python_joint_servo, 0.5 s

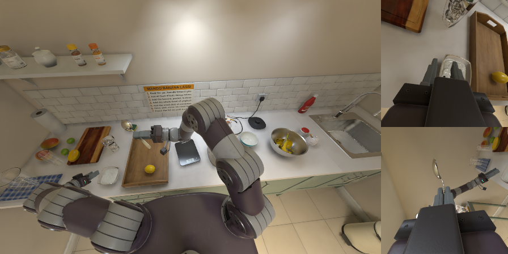R joints -28 36 19 103 -61 -83 95, 400 214 1383, 2 100 7, 25 6 -97, 6. L joints 70 82 21 43 -111 -54 64, 394 605 1014, 74 -19 -65, 0 -96 27, 36. Torso joints 989. Base. Head -6 49. Camera 19 -4 1861, 65 -6 -76, -10 -100 0
right.servo_j([-0.489, 0.626, 0.325, 1.798, -1.067, -1.451, 1.657])
right.gripper.move(0.006)
left.servo_j([1.217, 1.432, 0.362, 0.750, -1.945, -0.950, 1.125])
left.gripper.move(0.036)
torso.move(0.989)
base.move(0.000, 0.000, 0.000)
head.move(-0.096, 0.861)

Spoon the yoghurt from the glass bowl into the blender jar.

right.servo_j([-0.489, 0.626, 0.325, 1.798, -1.067, -1.453, 1.656])
right.gripper.move(0.000)
left.servo_j([1.189, 1.614, 0.309, 0.635, -1.912, -0.928, 1.112])
